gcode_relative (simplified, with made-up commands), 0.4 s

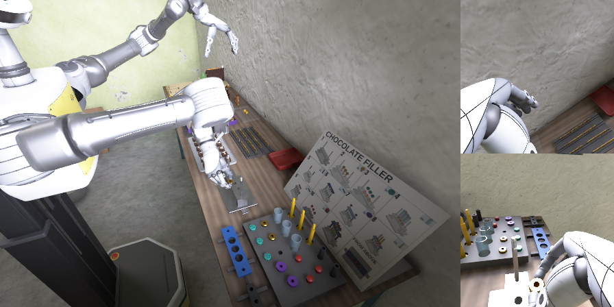R 555 -106 92, 46 -27 -85, -47 -88 3, 7, tips 17 35 122, 20 67 123, 7 48 68, -11 47 60. L 656 251 472, 0 0 -100, -100 0 0, 104, tips 9 10 133, 25 -112 135, 6 -113 135, -11 -113 131. Base. Camera 371 -698 697, 24 76 -60, 94 -33 -4

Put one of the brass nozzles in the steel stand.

T1 G91 G1 X21.6 Y-6.7 Z-3.1 A-2.0 B-5.4 C-2.4 S0.0
